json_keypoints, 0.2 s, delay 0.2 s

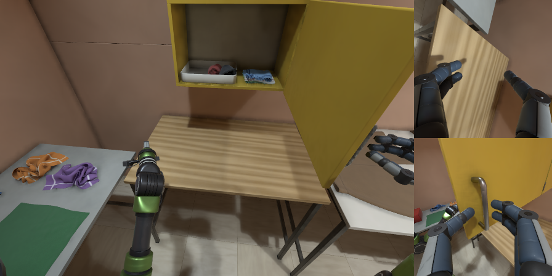R 421 -299 1231, 60 80 0, 80 -60 0, 29, tips 0 -24 145, 12 22 146, -12 23 146. L 631 338 921, 67 41 -62, 62 16 77, 76, tips 0 47 146, 12 -45 147, -12 -45 147. Base. Head 7 39. Camera 118 10 1475, 77 10 -63, 13 -99 0
{"right": {"points": [348.8, -394.6, 1231.2, 401.0, -283.8, 1230.7, 440.4, -313.4, 1230.7], "thumb": [0.0, -23.9, 145.3], "index": [11.5, 22.3, 146.3], "middle": [-11.5, 22.8, 146.5]}, "left": {"points": [550.1, 289.2, 995.4, 660.1, 345.6, 958.1, 601.3, 330.7, 884.3], "thumb": [0.0, 47.2, 145.5], "index": [11.5, -45.5, 146.6], "middle": [-11.5, -45.4, 146.6]}, "base": [0.0, 0.0, 0.000], "head": [0.128, 0.680]}

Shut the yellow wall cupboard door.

{"right": {"points": [363.6, -375.8, 1230.7, 417.9, -266.5, 1230.4, 453.3, -293.0, 1230.4], "thumb": [0.0, -20.9, 144.8], "index": [11.5, 19.6, 145.8], "middle": [-11.5, 20.3, 146.0]}, "left": {"points": [550.1, 289.3, 995.5, 660.1, 345.7, 958.1, 601.1, 330.6, 884.3], "thumb": [0.0, 46.6, 145.5], "index": [11.5, -45.6, 146.6], "middle": [-11.5, -45.7, 146.6]}}
